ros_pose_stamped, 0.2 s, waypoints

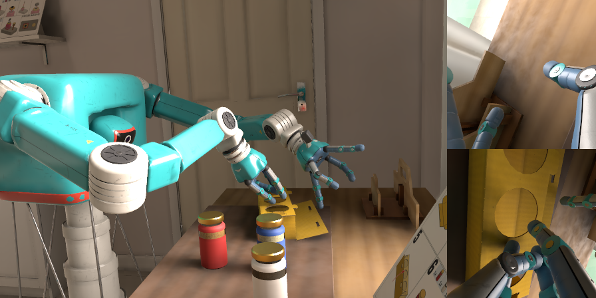R 530 -43 90, 48 33 -81, 84 -44 32, 0, tips 0 18 112, 18 0 130, 0 24 131, -12 0 130. L 692 -10 112, 70 -42 -58, -52 -85 -1, 60, tips 0 37 123, 93 0 111, 0 -36 123, -94 0 111. Base. Camera 659 -994 364, -24 96 -16, 97 23 -7
right_pose: {position: {x: 0.5300, y: -0.0428, z: 0.0898}, orientation: {x: -0.791, y: -0.529, z: -0.307, w: 0.006}}
right_gripper: {position: 0.0000}
right_thumb: {thumb_x: 0.0000, thumb_y: 0.0183, thumb_z: 0.1123}
right_index: {index_x: 0.0179, index_y: 0.0000, index_z: 0.1303}
right_middle: {middle_x: 0.0000, middle_y: 0.0239, middle_z: 0.1315}
right_ring: {ring_x: -0.0120, ring_y: 0.0000, ring_z: 0.1296}
left_pose: {position: {x: 0.6920, y: -0.0102, z: 0.1115}, orientation: {x: 0.855, y: -0.243, z: 0.441, w: 0.121}}
left_gripper: {position: 0.0597}
left_thumb: {thumb_x: 0.0000, thumb_y: 0.0368, thumb_z: 0.1235}
left_index: {index_x: 0.0934, index_y: 0.0000, index_z: 0.1110}
left_middle: {middle_x: 0.0000, middle_y: -0.0363, middle_z: 0.1231}
left_ring: {ring_x: -0.0940, ring_y: 0.0000, ring_z: 0.1105}
base: {forward: 0.0000, left: 0.0000, turn_left: 0.000}

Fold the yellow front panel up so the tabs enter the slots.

right_pose: {position: {x: 0.5300, y: -0.0439, z: 0.0846}, orientation: {x: -0.793, y: -0.529, z: -0.302, w: 0.006}}
right_thumb: {thumb_x: 0.0000, thumb_y: 0.0208, thumb_z: 0.1102}
right_index: {index_x: 0.0183, index_y: 0.0000, index_z: 0.1304}
right_middle: {middle_x: 0.0000, middle_y: 0.0207, middle_z: 0.1305}
right_ring: {ring_x: -0.0330, ring_y: 0.0000, ring_z: 0.1326}
left_pose: {position: {x: 0.6935, y: -0.0091, z: 0.1091}, orientation: {x: 0.856, y: -0.243, z: 0.441, w: 0.121}}
left_index: {index_x: 0.0964, index_y: 0.0000, index_z: 0.1081}
left_middle: {middle_x: 0.0000, middle_y: -0.0367, middle_z: 0.1237}
left_ring: {ring_x: -0.0967, ring_y: 0.0000, ring_z: 0.1078}
base: {forward: 0.0001, left: 0.0000, turn_left: 0.000}
